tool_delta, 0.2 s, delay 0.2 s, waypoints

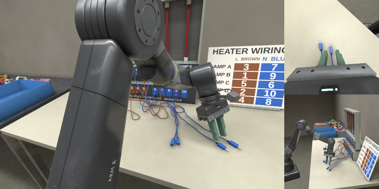R 246 376 372, 21 91 -37, -87 0 -50, 27. Base. Camera 430, -4 45 89, 100 9 0

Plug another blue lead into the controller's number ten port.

R496499523502500496500
